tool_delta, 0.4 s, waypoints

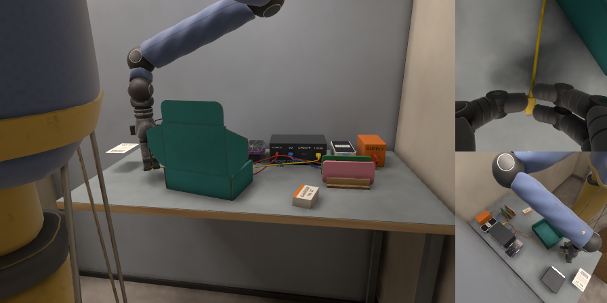R -281 362 976, 0 100 -1, 35 -1 -94, 4, tips 0 -15 159, 15 10 160, -15 13 161. Base. Camera 400, -1 31 95, 100 5 0

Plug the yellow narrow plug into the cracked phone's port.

R507496497500500504496t500506497i500495497m500493497 B500500500
